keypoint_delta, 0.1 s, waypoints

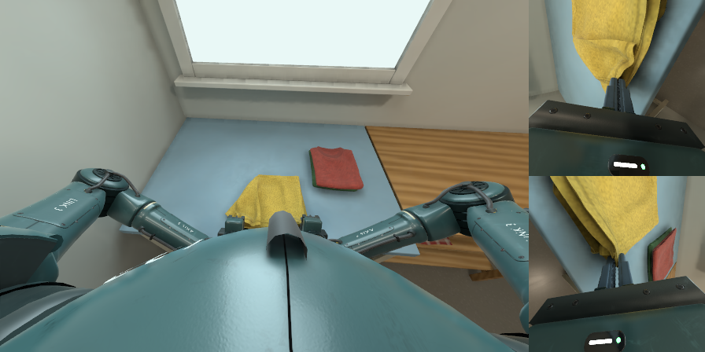R 133 565 243, 5 69 73, 7 -73 68, 7. L -79 568 243, 6 69 73, -6 73 -68, 2. Base. Head 5 52. Camera 615, 0 79 62, 100 0 0

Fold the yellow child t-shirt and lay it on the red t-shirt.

R499480503499499501500492506 L498480506500493507499499501 B499500500
